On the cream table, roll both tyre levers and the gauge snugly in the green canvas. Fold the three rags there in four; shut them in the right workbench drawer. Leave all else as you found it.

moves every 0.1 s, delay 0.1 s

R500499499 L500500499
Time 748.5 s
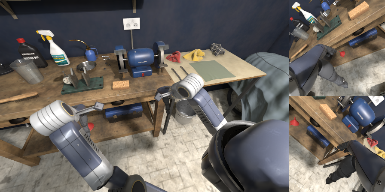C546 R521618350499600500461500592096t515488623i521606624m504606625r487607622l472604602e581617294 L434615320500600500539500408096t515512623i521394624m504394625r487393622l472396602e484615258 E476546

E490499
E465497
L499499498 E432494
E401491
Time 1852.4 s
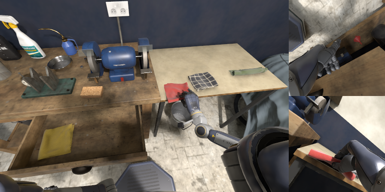C553 R554642357483563576490423562000t515535625i520550625m505550626r487548622l472588610e613596251 L384674250478499598500400499000t564404580i520467603m505464601r492469595l478471572e462634240 E492553

R501479504493496500500
R501479504492494499500
R501479504491493498500
R500478503491492498500
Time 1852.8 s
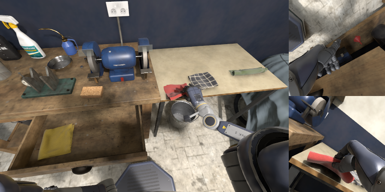C553 R555633358478573565482431571000t515535625i520550625m505550626r487548622l472588610e618585253 L384674250478499598500400499000t564404580i520467603m505464601r492469595l478471572e462634240 E492553

R500478503491492499500
R500478504491492499500
R499478504491492499500
R500478504491492499500
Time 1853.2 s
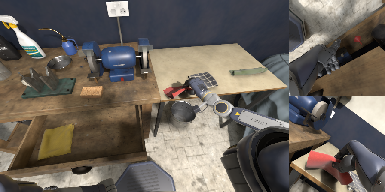C553 R554626359473580553473441576000t515535625i520550625m505550626r487548622l472588610e621569258 L384674250478499598500400499000t564404580i520467603m505464601r492469595l478471572e462634240 E492553

R500479503492492498500
R499482498492491496500
R497484493492490495500
R496485490493490494500
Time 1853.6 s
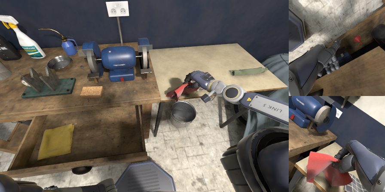C553 R554617358471588536458454578000t515535625i520550625m505550626r487548622l472588610e621561259 L384674250478499598500400499000t564404580i520467603m505464601r492469595l478471572e462634240 E492553

R496486490493489494500
R495486490493489494500
R496486491492489494500
R495486491492489493500
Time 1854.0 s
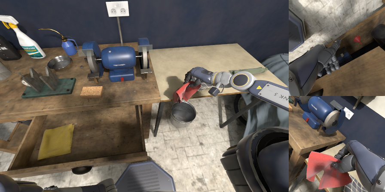C553 R552612353475594521441468574000t515535625i520550625m505550626r487548622l472588610e621555260 L384674250478499598500400499000t564404580i520467603m505464601r492469595l478471572e462634240 E492553

R494487489493489494500e498488507
R489494484495489494500e498492506
R484501479498489494500e498496505
R481504477499488494500e499495504
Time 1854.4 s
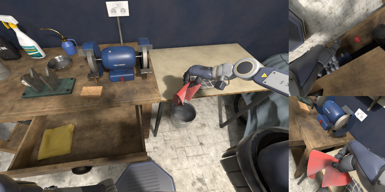C553 R547610346481598512427478565000t515535625i520550625m505550626r487548622l472588610e620550262 L384674250478499598500400499000t564404580i520467603m505464601r492469595l478471572e462634240 E492553

R480505476498488495500
R480505476498488495500
R480505476498488494500
R480505476498488494500
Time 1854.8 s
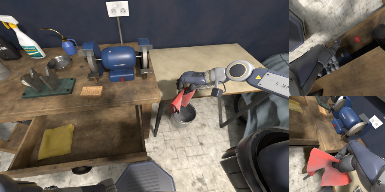C553 R540613337487599506416486552000t515535625i520550625m505550626r487548622l472588610e619547266 L384674250478499598500400499000t564404580i520467603m505464601r492469595l478471572e462634240 E492553

R480505476499488495500
R480505476499488495500
R480505477498488495500e495498516
R481508482499488496500e496508518
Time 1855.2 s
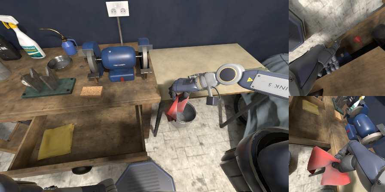C553 R531615326495600502406495534000t515535625i520550625m505550626r487548622l472588610e617544272 L384674250478499597500400499000t564404580i520467603m505464601r492469595l478471572e462634240 E492553

R481511488500487499500e496512520
R482512490500487500500e496512520
R482512490500487499500e495512521
R482512490500487499500
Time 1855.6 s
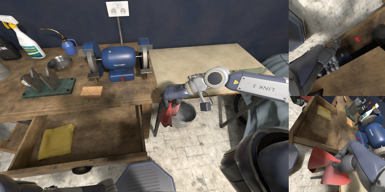C553 R523621321496600501401496515000t515535625i520550625m505550626r487548622l472588610e615549281 L384674250478499598500400499000t564404580i520467603m505464601r492469595l478471572e462634240 E492553

R481511490500488500500
R481511490500488500500
R481512490500487499500
R481512490500487499500
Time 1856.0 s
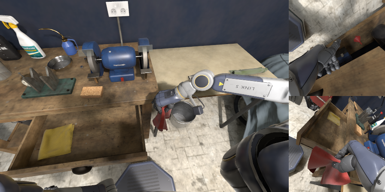C553 R514627318497600500400497495000t515535625i520550625m505550626r487548622l472588610e610554291 L384674250478499598500400499000t564404580i520467603m505464601r492469595l478471572e462634240 E492553

R483511491500488500500
R490506494500493500500
hold
R500499498
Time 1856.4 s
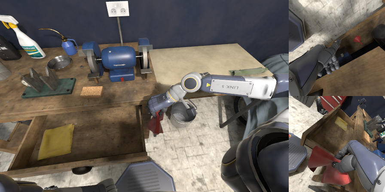C553 R511629316497600499401497487000t515535625i520550625m505550626r487548622l472588610e607557297 L384675250478500598500400500000t564404580i520467603m505464601r492469595l478471572e462634240 E492553

hold
hold
hold
hold
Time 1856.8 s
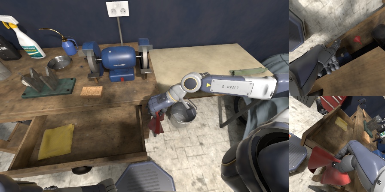C553 R511629316497600500401497487000t515535625i520550625m505550626r487548622l472588610e607557297 L384675250478499597500400499000t564404580i520467603m505464601r492469595l478471572e462634240 E492553

hold
hold
hold
hold
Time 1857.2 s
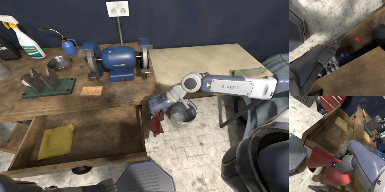C553 R511629316497600500401497487000t515535625i520550625m505550626r487548622l472588610e607557297 L384674250478499598500400499000t564404580i520467603m505464601r492469595l478471572e462634240 E492553

hold
hold
hold
hold
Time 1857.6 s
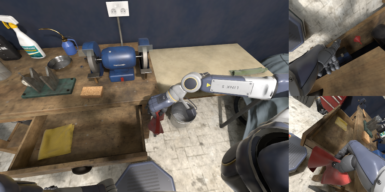C553 R511629316497600500401497487000t515535625i520550625m505550626r487548622l472588610e607557297 L384675250478499598500400499000t564404580i520467603m505464601r492469595l478471572e462634240 E492553

hold
hold
hold
hold
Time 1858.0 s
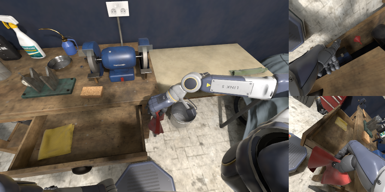C553 R511629316497600500401497487000t515535625i520550625m505550626r487548622l472588610e607557297 L384675250478499598500400499000t564404580i520467603m505464601r492469595l478471572e462634240 E492553

hold
hold
hold
R496508499501500499500
R493517498
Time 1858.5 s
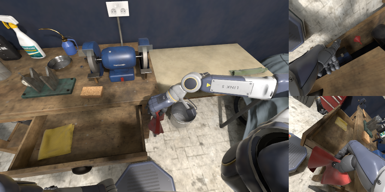C553 R510630316497600500401497487000t515535625i520550625m505550626r487548622l472588610e606557298 L384674250478499598500400499000t564404580i520467603m505464601r492469595l478471572e462634240 E492553

R491520498500500498500
R491518498500500498500
R488514497501500497500
R484510497501500496500
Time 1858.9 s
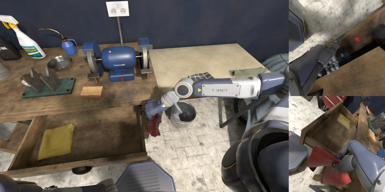C553 R505639315502600500401502487000t515535625i520550625m505550626r487548622l472588610e600558304 L384674250478499598500400499000t564404580i520467603m505464601r492469595l478471572e462634240 E492553

R482508497501500495500e475495522
R482508496501500496500e474495520
R483508496501500496500e473493519
R483508497501500496500e471495518
